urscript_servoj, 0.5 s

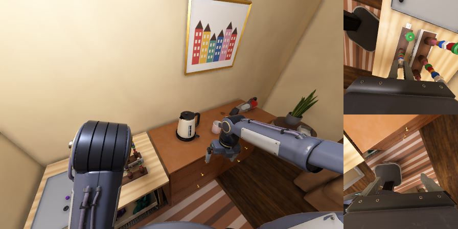R joints 7 4 11 112 -23 67 14, 364 -254 1063, 0 0 -100, 0 -100 0, 110. L joints -49 43 -70 109 28 51 96, 424 238 960, -1 -1 -100, 81 59 -1, 15. Torso joints 533. Base. Camera 59 -5 1568, 80 -4 -60, -5 -100 0
servoj([0.1259, 0.0631, 0.1992, 1.9569, -0.3988, 1.1743, 0.2403]) # right
rq_move(0) # right
servoj([-0.8515, 0.7591, -1.2193, 1.9044, 0.4827, 0.8972, 1.6818]) # left
rq_move(221) # left
set_torso([0.533])
set_base([0.000, 0.000, 0.0000])

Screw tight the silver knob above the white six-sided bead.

servoj([0.1258, 0.0640, 0.1993, 1.9572, -0.3997, 1.1734, 0.2411]) # right
servoj([-0.7235, 0.6007, -0.9776, 1.9068, 0.2092, 0.8292, 0.8814]) # left
rq_move(255) # left
set_base([0.000, 0.000, -0.0005])
